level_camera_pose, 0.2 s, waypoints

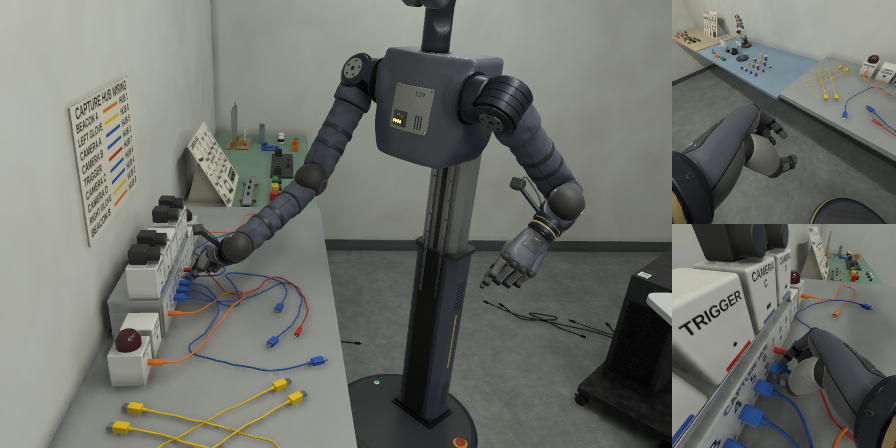R -360 732 1296, -61 79 -2, -12 -7 99, 0, tips 17 36 124, 15 62 125, 6 40 64, -9 38 59, -20 38 54. L 345 536 986, -47 85 23, 44 0 90, 17, tips 15 -24 124, 15 -69 125, 6 -43 74, -10 -40 66, -22 -39 59. Base. Camera 776, 2 40 92, 100 -5 0
R410683574439579498488493599000t500500500i500500500m500500500r500500500l500500500 L586634497453585523544500590017t500500500i500500500m500500500r500500500l500500500 B500500500

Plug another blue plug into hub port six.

R409683574439579498489493599000t505538479i509462478r500500499l501500500 L586634497453585523544500590016i500501500r500501499
